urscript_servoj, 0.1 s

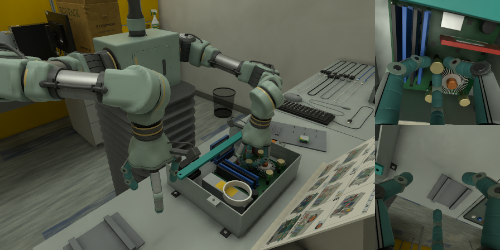R joints 118 49 -116 99 -104 100 -77, 496 -302 185, 0 0 -100, 1 -100 0, 87, tips 0 -52 147, 45 26 147, -45 26 147. L joints 77 18 -74 86 -144 128 151, 514 63 66, -10 0 -99, -66 75 6, 24, tips 0 20 146, 18 -10 147, -16 -10 146. Torso joints 314. Base. Camera 840 -520 587, -63 59 -51, 69 72 -2
servoj([2.0679, 0.8628, -2.0263, 1.7333, -1.8085, 1.7515, -1.3431]) # right
rq_move(98) # right
set_thumb([0.000, -0.052, 0.147]) # right
set_index([0.045, 0.026, 0.147]) # right
set_middle([-0.045, 0.026, 0.147]) # right
servoj([1.3393, 0.3104, -1.2957, 1.4935, -2.5205, 2.2394, 2.6424]) # left
rq_move(213) # left
set_thumb([0.000, 0.020, 0.146]) # left
set_index([0.018, -0.010, 0.147]) # left
set_middle([-0.016, -0.010, 0.146]) # left
set_torso([0.314])
set_base([0.000, 0.000, 0.0000])

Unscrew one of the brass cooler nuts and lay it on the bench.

set_index([0.045, 0.026, 0.146]) # right
set_middle([-0.046, 0.027, 0.147]) # right
servoj([1.3419, 0.3103, -1.2992, 1.4902, -2.5123, 2.2344, 2.6175]) # left
rq_move(211) # left
set_index([0.018, -0.011, 0.146]) # left
set_middle([-0.017, -0.010, 0.145]) # left
